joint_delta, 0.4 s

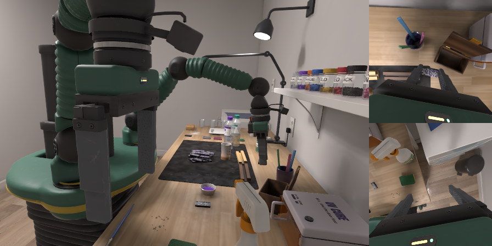R joints 36 13 -7 79 2 88 -43, 373 -474 274, 0 0 -100, 0 -100 0, 110. L joints -10 36 -1 72 1 63 0, 612 100 123, 15 -3 -99, -15 -99 1, 49. Torso joints 477. Base. Camera 504 -711 407, -23 95 -20, 97 24 2

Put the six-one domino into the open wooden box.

R500499500501500501500500 L488569525379488540437490 B500500500
